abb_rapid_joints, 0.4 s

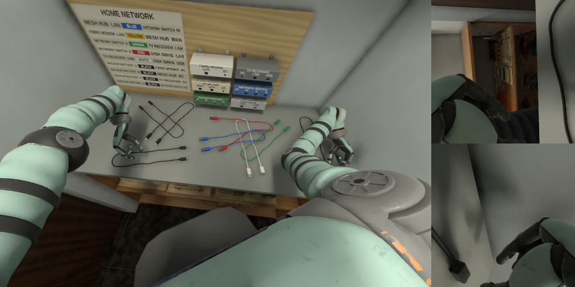R joints 36 25 78 66 -22 -147 90, 161 -618 39, -53 56 -64, -72 -69 -1, 16, tips 13 19 105, 13 59 105, 5 37 62. L joints 90 11 -132 20 -100 163 -120, 479 127 82, -50 -42 -75, 64 -77 0, 16, tips 12 -19 105, 13 -59 105, 6 -36 63. Torso joints 256. Base. Head -22 50. Camera 121 -32 570, 50 -24 -83, -38 -92 4
T_ROB_R: MoveAbsJ [35.9,25.2,78.0,66.3,-22.0,-147.4,90.4], vmax, fine, tool0;
T_ROB_R: g_MoveTo 16.1;
T_ROB_R: Set_thumb [12.9,19.4,104.7];
T_ROB_R: Set_index [12.8,59.1,105.2];
T_ROB_R: Set_middle [4.9,37.0,62.3];
T_ROB_L: MoveAbsJ [90.3,10.8,-132.4,19.8,-99.8,162.6,-119.8], vmax, fine, tool0;
T_ROB_L: g_MoveTo 16.0;
T_ROB_L: Set_thumb [12.5,-19.1,104.7];
T_ROB_L: Set_index [12.8,-59.2,105.3];
T_ROB_L: Set_middle [5.5,-36.2,62.6];
Set_torso [256.4];
Set_base [0.0,0.0,0.0];
Set_head [-22.4,50.4];

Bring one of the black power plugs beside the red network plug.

T_ROB_R: MoveAbsJ [30.5,18.4,68.3,79.2,-18.6,-142.9,80.0], vmax, fine, tool0;
T_ROB_R: g_MoveTo 15.8;
T_ROB_R: Set_thumb [13.0,19.4,104.7];
T_ROB_R: Set_index [12.6,59.0,104.9];
T_ROB_R: Set_middle [4.8,37.0,62.3];
T_ROB_L: g_MoveTo 16.4;
T_ROB_L: Set_index [12.8,-58.9,105.3];
T_ROB_L: Set_middle [5.5,-36.2,62.7];
Set_head [-22.3,50.4];
